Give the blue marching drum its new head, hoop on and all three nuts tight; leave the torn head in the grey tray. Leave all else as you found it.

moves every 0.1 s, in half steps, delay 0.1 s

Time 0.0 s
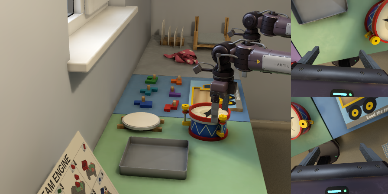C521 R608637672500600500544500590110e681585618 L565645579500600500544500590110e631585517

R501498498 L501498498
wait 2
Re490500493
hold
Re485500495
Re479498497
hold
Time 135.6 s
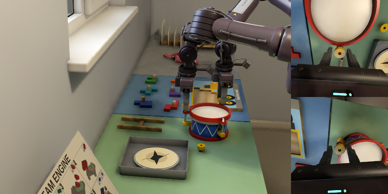C521 R579661651500600500521500402039e622552697 L542661634501600500494500400039e548566564

R501500498500396500500 L503498499499412502500e504496506
R501498498500396500500e498500499 L502500496500412500500
R502498496500396500500 L502498496500412500500e503496504
R502498496500396500500e498500499 L500500496500412500500
R501498498500394500500e499506502 L501496498500412500500e502500505
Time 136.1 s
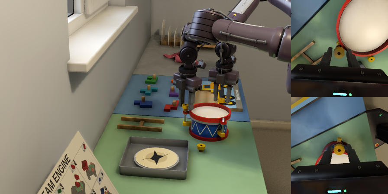C521 R579661650500600500593500464039e622553697 L542661634501600500570500429039e548566564

R501500498500394500500e498508504 L501498498500410500500
R501500498500404500500 L501498498500418500500e504496506
R501498498500440500500 L502500496500450500500
hold
L502498496500496500500
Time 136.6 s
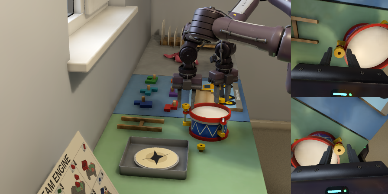C521 R579661651500600500589500546039e622553697 L542661634500600500600500492039e548565564

R501498498500500500500
hold
hold
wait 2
R502500496 L501498498
R500500496
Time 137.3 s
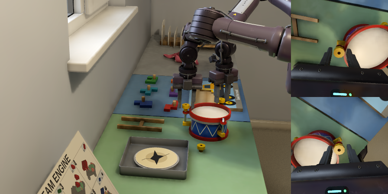C521 R579661650500600499588500548039e622553697 L542661634500600500600500494039e548566565

R500498496
hold
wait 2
R501498498500500500461 L502498496502500501461
hold
hold
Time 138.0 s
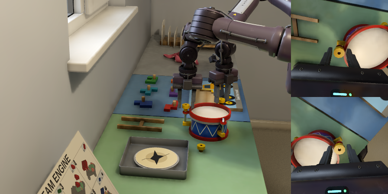C521 R579661650500600499588500548039e621553697 L542661634500600500600500494039e548566564

hold
L501500498
hold
R501500498500524500500 L503500499500520500500
R501500498500566500500 L503500499500556500500
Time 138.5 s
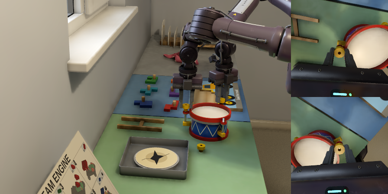C521 R579661650500600499588500548027e622553697 L542661634500600501600500494027e548565564

R501500498502594501500 L503500499500580500500
R501500498502602501500 L503500499500588500500e512472512
R501500498500604500500 L504500497500588500500
R501500498500604500500e500516504 L502500496500588500500
R501500498500604500500 L502500496500588500500
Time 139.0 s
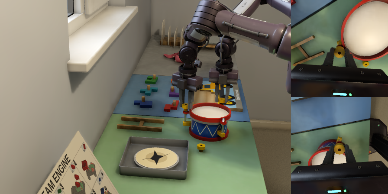C521 R579661650500600499595500469027e623557699 L542661634500600501573500431027e550560566

R501500498500606500500 L502500496500588500500
R501500498500606500500e497514501 L502500496500588500500
R501500498500604500500 L502500496500588500500
R502500496500604500500 L502500496500588500500
R502500496500604500500 L502500496500588500500e505500507
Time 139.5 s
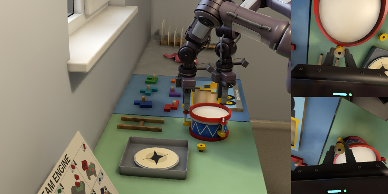C521 R579661650499600500526500403027e623561701 L542661634501600500498500400027e553553568

R502500496500604500500 L502500496500588500500e500508504
R501500498500606500500 L502500496500588500500e500508504
R501500498500606500500 L502500496500588500500e502504505
R499500497500604500500 L502500496500588500500e502504505
R499500497500604500500e495494497 L502500496500588500500e502504505
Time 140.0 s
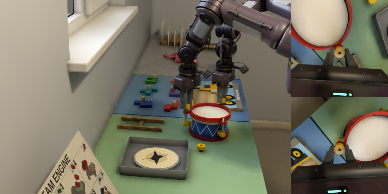C521 R579661650499600500433500426027e624565702 L542661634501600500424500435027e554552569

R500500496500604500500e494488495 L501500498500588500500e504502506
R500500496500604500500 L501500498500588500500e502504505
R500500496500604500500 L501500498500588500500e497508501
R499500497500604500500e498498499 L501500498500588500500e499506502
R499500497500604500500e497492496 L501500498500588500500e501502503
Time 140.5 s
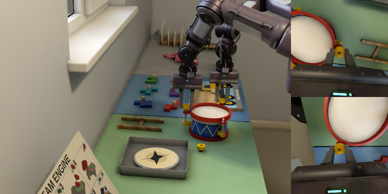C521 R579661650500600501403500524027e623565701 L542661634500600499402500521027e554553569

R499500497500604500500 L501500498500588500500e501504503
R499500497500606500500 L501500498500588500500e503500504
R499500497500606500500e500504500 L501500498500588500500e501502503
R499500497500604500500e498492499 L501500498500590500500
R499500497500604500500 L501500498500588500500
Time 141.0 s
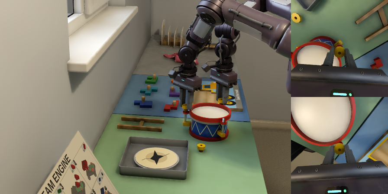C521 R579661650501600500458500591027e623565701 L542661634500600499443500582027e554552570

R499500497500604500500e501508503 L501500498500588500500
R499500497500580500500 L501500498500568500500
R499500497500538500500 L501500498500534500500
R499500497500510500500
hold
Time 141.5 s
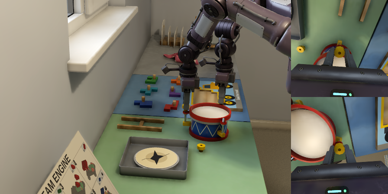C521 R579661650501600500532500595027e624566702 L542661634499600500504500600027e558548572

hold
R499500497500500500512 L502500496500498500512
hold
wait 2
L501498498
hold
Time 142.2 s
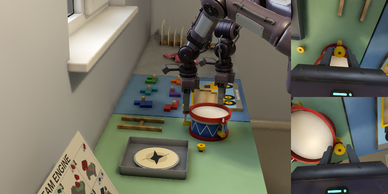C521 R579661650501600500533500594039e624566702 L542661634500600500504500600039e558548572

R504498497502478501500 L501498498500476500500
R504498497502444501500 L502498496500436500500
R501498498500420500500e496486496 L502498496502406501500
R499498497500412500500 L499500497502396501500
R501498498500412500500 L501500498500396500500
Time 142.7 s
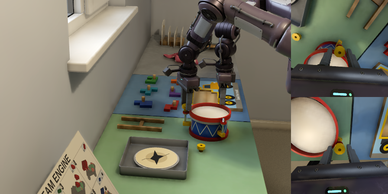C521 R579661650501600500497500600039e623565701 L542661634500600500463500593039e555551570

R502498496500412500500 L501498498500398500500
R503498499500412500500e497484496 L503498499500398500500
R503498499500412500500 L502500496500396500500
R499498497500412500500 L502500496500396500500
R499500497500412500500 L502498496500396500500
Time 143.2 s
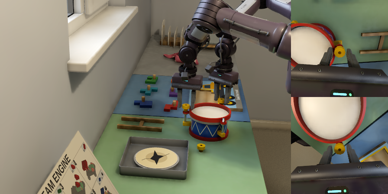C521 R579661650500600500424500565039e623561700 L542661634500600499402501520039e551559567

R501498498500412500500e493488492 L502498496500396500500
R502498496500412500500 L501500498499396502500
R502498496500412500500 L501500498499396502500e499514502
R503500499500412500500e495484493 L502498496500398500500e501502503
R501498498500410500500 L501498498502398501500e500500500
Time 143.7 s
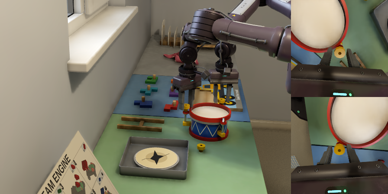C521 R579661650500600500401500487039e622558699 L542661634501600499429500429039e548566565

R501498498502412501500 L502498496500396500500e501506503
R501498498499412502500 L502498496500396500500e502508505
R501498498500412500500 L501498498500396500500e501502503
R501498498500412500500 L503498499500396500500e502504505
R501500498500412500500 L502500496500396500500e501502503
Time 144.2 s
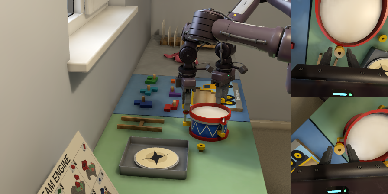C521 R579661650500600500444500417039e621554698 L542661634501600500519500402039e548566564

R502498496500412500500e499508502 L502500496500396500500e501502503
R502498496500410500500 L501498498500396500500e500502500
R501500498500412500500 L503498499499396502500e503498504
R501498498500412500500e498500499 L502498496499396502500e503502504
R502498496500412500500e500512504 L502498496500396500500e501502503
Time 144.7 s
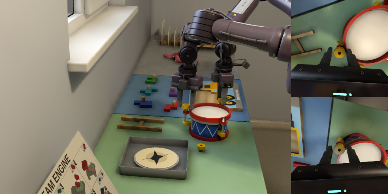C521 R579661650500600500524500403039e621552697 L542661634500600500592500462039e548566564

R501498498500412500500 L501498498500396500500e501502503
R501500498500412500500 L501500498500396500500e501504503
R501498498500412500500e499506502 L502500496500396500500e503500504
R502498496500432500500 L502498496500420500500
R501498498500468500500 L501498498502462501500e501500503
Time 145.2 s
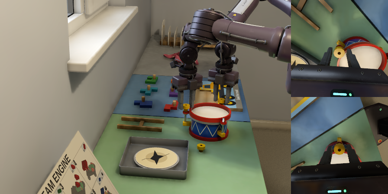C521 R579661650500600500588500453039e621553697 L542661634500600500583500556039e548566565

hold
L502498496500500500500
R502500496500500500500
hold
hold
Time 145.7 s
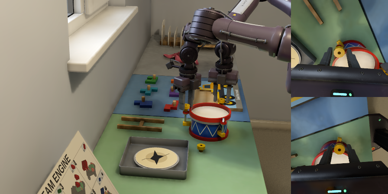C521 R579661650500600500594500466039e621553697 L542661634500600500572500569039e548566565

R501498498500500500461 L501498498500500500461
hold
hold
hold
hold
hold
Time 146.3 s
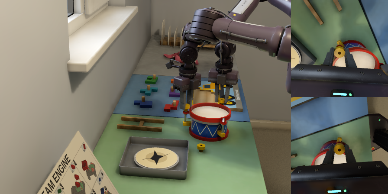C521 R579661650500600499594499466027e621553697 L542661634500600500572500569027e548566565

hold
hold
R501498498502522501500 L502498496500524500500
R501498498502560501500 L502500496500570500500
R501498498500586500500 L502500496500600500500
R501498498502594501500 L501500498500608500500e511472510
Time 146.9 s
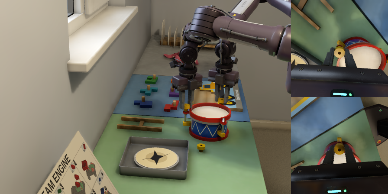C521 R579661650500600499580499440027e622555698 L542661634500600500591500541027e549564565

R501498498502596501500 L501500498500610500500
R501498498502596501500 L502498496500610500500e515470514
R501498498502594501500 L502498496500610500500
R501498498502596501500 L502500496500610500500
R501498498500596500500e499510502 L502498496500610500500
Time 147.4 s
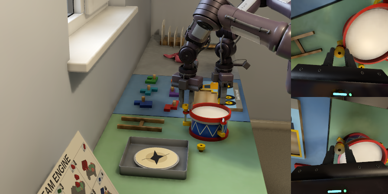C521 R579661650500600500503500400027e623560700 L542661634500600500581500442027e552556567

R501498498500594500500 L502498496500610500500e512486512
R501498498503594499500 L502498496500610500500e505500509
R502498496501596498500 L501498498500610500500e502504505
R501498498500596500500 L501498498498610499500e501510507
R501498498500596500500 L504498497500610500500e498510504
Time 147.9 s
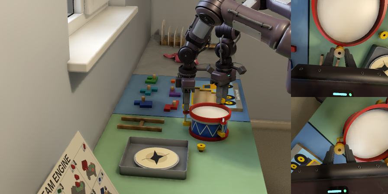C521 R579661650500600500423500436027e623563701 L542661634500600500491500400027e554552569

R501498498501596498500 L504500497500610500500e502504505
R500498496501596498500 L502498496500610500500e506498510
R500498496500596500500e495504497 L502498496500610500500e503504508
R502498496500594500500e494492495 L504498497500610500500e501508507
R502498496501594498500 L504498497500612500500e503506508
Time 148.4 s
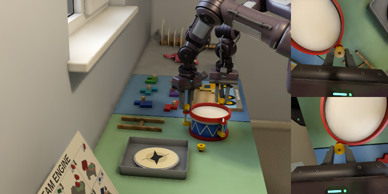C521 R579661650500600500402500521027e624566702 L542661634501600500410501457027e554552569

R501498498500596500500 L504498497499612502500e505504509
R501498498500596500500e499508502 L503498499499610502500e503506508
R499498497498596499500e496492496 L501500498500610500500e503504508
R499498497498596499500 L502500496500610500500e504500506
R500498496500596500500 L502498496499610502500e502504505
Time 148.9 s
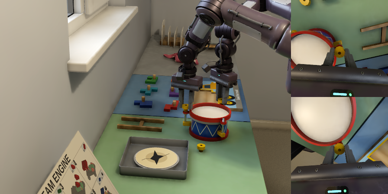C521 R579661650500600501456500590027e623565701 L542661634501600500418501557027e554553569

R500498496500594500500 L501498498499610502500
R499498497500594500500e501510503 L501498498500610500500
R501498498500574500500 L503498499500586500500
R501498498500536500500 L504498497500542500500
hold
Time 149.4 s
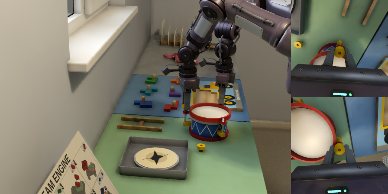C521 R579661650501600500531500595027e624567702 L542661634500600500493500600027e557549571

hold
L501498498500500500521
hold
hold
hold
R502498496
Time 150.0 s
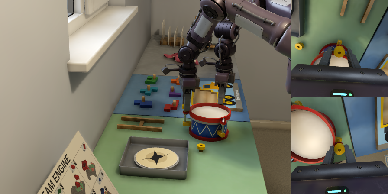C521 R579661650501600500532500595027e624567702 L542661634500600499495501600048e557549571

hold
L502496496
L502482496
L502468492502492501500
L509462469500460500500
L515466443500426500500
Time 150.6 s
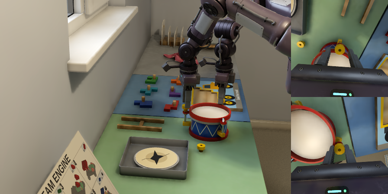C521 R579661650501600500532500595027e624567702 L542657633500600500489500599048e557546570

L518484427500410500500
L520504418500406500500
L523520418500406500500
L523532422500408500500
L521542426500408500500
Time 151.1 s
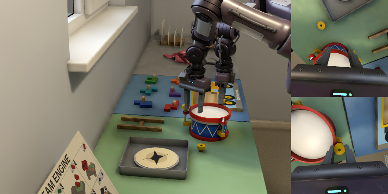C521 R579661650501600500532500595027e624567702 L547657613500600500418500557048e548547551

L518548431500408500500
L518550435500406500500
L518550442500406500500
L512542453500408500500e490540471
L510530467500414500500
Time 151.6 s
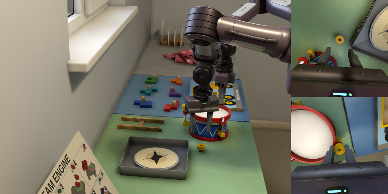C521 R579661650501600500532500595027e624567702 L552670596500600500404500473048e542560535

L506514483500446500500
hold
L501498498500498500500
hold
L503502499
L503512499
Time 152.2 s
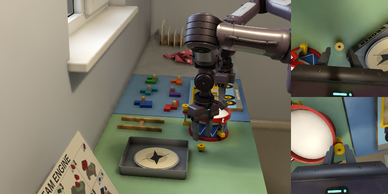C521 R579661650501600500532500595027e624567702 L553673593500600500418500443048e541564531

L501524498
L501532498
L500532500
L503528499500500500500
L501522498
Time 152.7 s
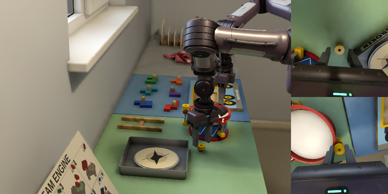C521 R579661650501600500532500595027e624567702 L553680593501600500418500443048e540568533

L501512498
hold
hold
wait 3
L500498500
hold
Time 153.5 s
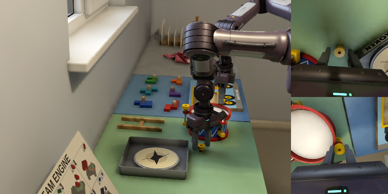C521 R579661650501600500532500595027e624567702 L553683593501600500418500443048e540570534

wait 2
L503498499500500500460
L503498499500500500460
L501498498500500500460
hold
L501500498500500500460
hold
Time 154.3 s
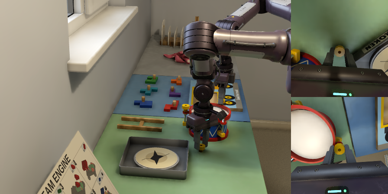C521 R579661650501600500532500595027e624567702 L553682593501600500418500443027e540570534

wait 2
L503490499
L503474499
L505454503500478500500
L512436508500438500500
L523424516500410500500e503480495
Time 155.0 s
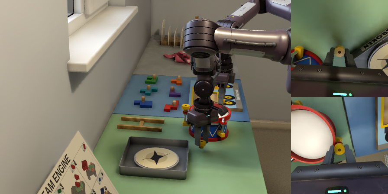C521 R579661650501600500532500595027e624567702 L553677593501600500421501438027e540567532

L535420524500400500500e504480511
L544426533499400502500e502486523
L552434539500400500500e508468542
L557442542500400500500e514448554
L557450542498400499500e518448558
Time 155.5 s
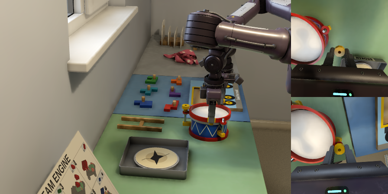C521 R579661650501600500532500595027e624567702 L563657601500600501500501400027e541561536

L551462536499400497500e518460549
L538472528500398500500e514474536
L523482516500422500500e511478523
L511492505500462500500e506486510
Le502496501
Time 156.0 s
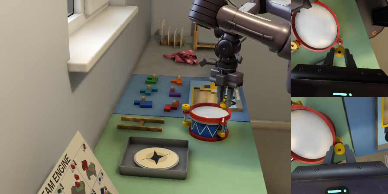C521 R579661650501600500532500595027e624567702 L574648610500600500577500436027e546550548

hold
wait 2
L502500496
hold
L500500496
hold
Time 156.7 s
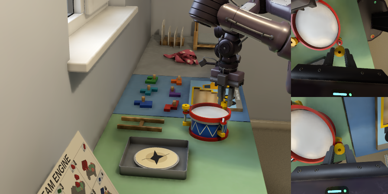C521 R579661650501600500532500595027e624567702 L575648610500600500580500440027e546550548

hold
hold
L501512498
L499526497
L499534497
L501534498
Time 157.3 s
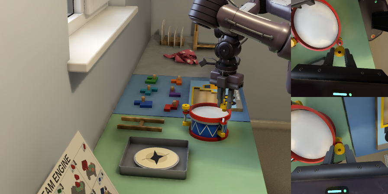C521 R579661650501600500532500595027e624567702 L574651610500600500580500440027e546552549

L502526496
L502516496502492501500
L501510498502458501500
L501504498500420500500e493520496
L501502498500402500500
